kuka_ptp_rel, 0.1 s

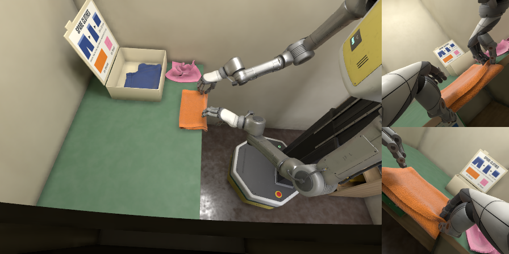R joints 8 16 -36 85 -2 -32 25, 601 -122 809, 24 9 -97, 90 36 26, 10, tips 16 34 134, 25 61 136, 6 60 136, -11 62 131. L joints 7 20 -62 75 -82 -51 119, 521 55 825, 67 -6 -74, -74 6 -67, 86, tips 10 0 134, 25 -101 136, 7 -102 136, -11 -102 132. Torso joints 911. Base. Camera 520 609 1654, 10 -49 -87, -97 -25 3

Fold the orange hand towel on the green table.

R: GRIP(1.7)
R: SET_thumb({thumb_x 0.2, thumb_y 1.1, thumb_z 0.0})
R: SET_index({index_x 0.0, index_y -2.4, index_z 0.1})
R: SET_middle({middle_x 0.0, middle_y -1.6, middle_z 0.1})
R: SET_ring({ring_x 0.0, ring_y -1.5, ring_z 0.0})
L: GRIP(85.7)
